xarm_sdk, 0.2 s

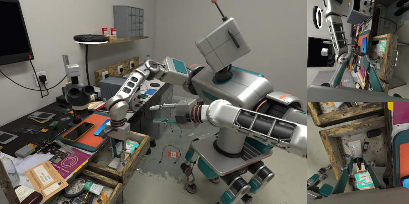R 771 -27 62, 4 4 -100, 71 -71 0, 33. L 616 52 303, 46 -82 -34, -17 30 -94, 44. Camera 894 608 654, -39 -82 -43, -91 41 3
right.set_servo_cartesian([770.5, -27.1, 61.6, 179.9, -3.2, 45.1])
right.set_gripper_position(193)
left.set_servo_cartesian([616.5, 51.9, 303.4, -110.2, 0.2, -150.7])
left.set_gripper_position(258)

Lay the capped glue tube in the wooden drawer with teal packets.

right.set_servo_cartesian([776.9, -22.8, 47.0, 179.5, -3.7, 45.2])
right.set_gripper_position(176)
left.set_servo_cartesian([616.0, 51.6, 303.5, -110.1, 0.2, -150.7])
